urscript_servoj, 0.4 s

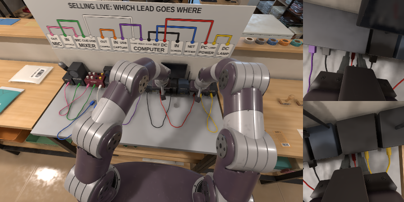R joints 0 32 19 85 0 25 0, 579 -190 37, 33 0 -94, 0 -100 0, 25. L joints -22 35 21 74 -14 32 33, 577 13 36, 34 0 -94, 0 -100 0, 25. Torso joints 643. Base. Camera 19 7 652, 61 7 -79, 11 -99 0
servoj([0.0001, 0.5527, 0.3244, 1.4828, -0.0022, 0.4415, 0.0021]) # right
rq_move(187) # right
servoj([-0.3806, 0.6144, 0.3707, 1.2864, -0.2448, 0.5549, 0.5692]) # left
rq_move(187) # left
set_torso([0.643])
set_base([0.000, 0.000, 0.0000])

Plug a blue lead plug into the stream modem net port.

servoj([0.0002, 0.5373, 0.3225, 1.4922, 0.0009, 0.4488, -0.0018]) # right
servoj([-0.3808, 0.6011, 0.3681, 1.2940, -0.2395, 0.5624, 0.5630]) # left
set_base([0.000, 0.000, 0.0001])
